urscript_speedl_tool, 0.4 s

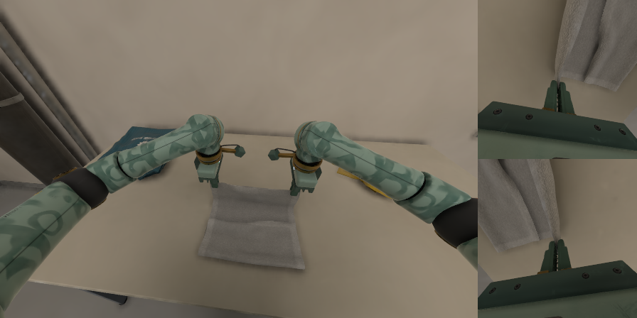R 176 406 325, 1 100 8, 11 -8 99, 4. L -79 404 356, 1 100 8, -11 8 -99, 4. Base. Head 7 40. Camera 1340, 0 64 77, 100 0 0

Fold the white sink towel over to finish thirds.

speedl(in_tool([-0.001, -0.109, -0.007, -0.13, 0.02, 0.00]), a=5) # right
rq_move(252) # right
speedl(in_tool([0.001, 0.106, -0.003, 0.13, -0.01, 0.00]), a=5) # left
rq_move(252) # left
set_base([0.000, 0.000, 0.000])
set_head([0.00, 0.00])
